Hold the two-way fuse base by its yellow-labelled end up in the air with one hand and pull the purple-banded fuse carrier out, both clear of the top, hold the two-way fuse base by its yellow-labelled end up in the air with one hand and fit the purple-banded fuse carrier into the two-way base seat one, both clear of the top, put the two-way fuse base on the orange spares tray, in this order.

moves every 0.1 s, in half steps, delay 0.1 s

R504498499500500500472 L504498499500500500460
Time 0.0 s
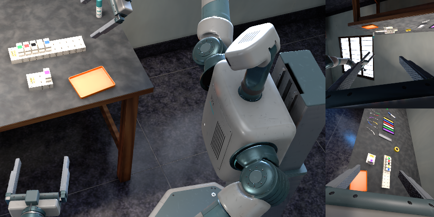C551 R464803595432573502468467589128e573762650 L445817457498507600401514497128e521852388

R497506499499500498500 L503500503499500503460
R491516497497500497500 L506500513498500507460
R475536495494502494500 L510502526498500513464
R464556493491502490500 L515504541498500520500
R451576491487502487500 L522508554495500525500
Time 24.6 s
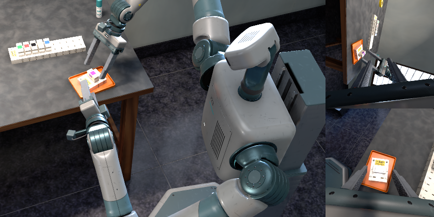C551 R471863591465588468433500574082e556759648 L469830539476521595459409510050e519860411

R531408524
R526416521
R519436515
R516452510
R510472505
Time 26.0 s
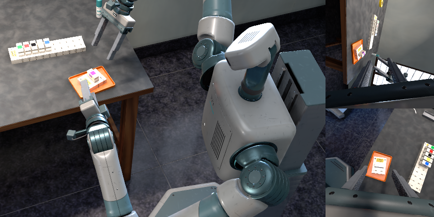C551 R477844596465588467433501574082e572747645 L469830539476521595459409510050e519860411

done
